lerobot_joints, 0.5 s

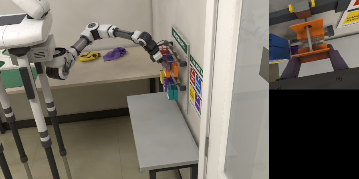R joints -56 109 89 101 -83 -64 130, 866 34 360, 56 -1 -83, -2 -100 0, 55. Torso joints 677. Base. Camera 506 -1520 1093, 9 87 -48, 99 -14 -7
{"j1.pos": -56.0, "j2.pos": 108.5, "j3.pos": 89.4, "j4.pos": 100.5, "j5.pos": -83.0, "j6.pos": -63.5, "j7.pos": 130.3, "grip.pos": 50, "t1.pos": 676.8, "forward.pos": 0.0, "left.pos": 0.0, "turn_left.pos": 0.0}

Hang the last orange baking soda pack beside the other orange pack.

{"j1.pos": -53.6, "j2.pos": 108.2, "j3.pos": 91.0, "j4.pos": 96.8, "j5.pos": -83.0, "j6.pos": -62.3, "j7.pos": 131.7, "grip.pos": 48, "t1.pos": 676.3, "forward.pos": 0.0, "left.pos": 0.0, "turn_left.pos": 0.0}
